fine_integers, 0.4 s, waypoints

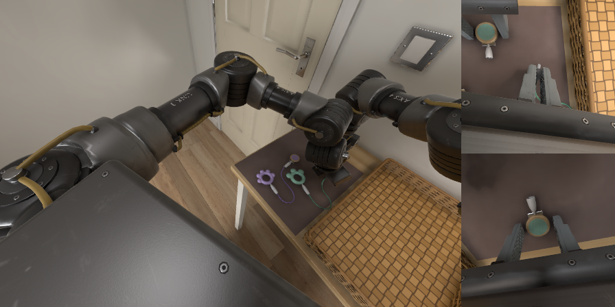R 646 -41 14, 0 0 -100, 38 93 0, 46. L 543 -80 42, 45 -35 -82, -61 -79 0, 9. Base. Camera 113 41 533, 51 33 -79, 55 -84 0
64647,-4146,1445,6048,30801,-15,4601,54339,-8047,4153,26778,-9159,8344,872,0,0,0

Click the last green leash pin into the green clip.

64680,-4114,1433,5988,30814,-15,2192,54349,-8051,4157,26778,-9159,8344,0,0,0,-1
